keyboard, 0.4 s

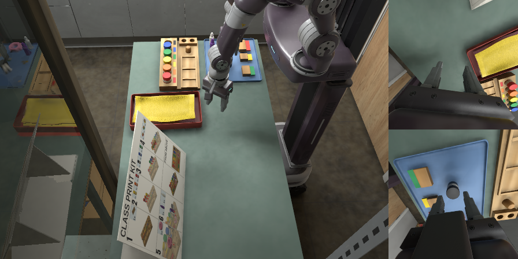R 156 1033 1173, 0 100 0, -100 0 -4, 48. L 80 950 800, 1 100 0, -84 1 55, 50. Base. Camera 1120, 0 81 58, 100 0 0

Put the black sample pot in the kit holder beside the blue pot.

R> f4 w1
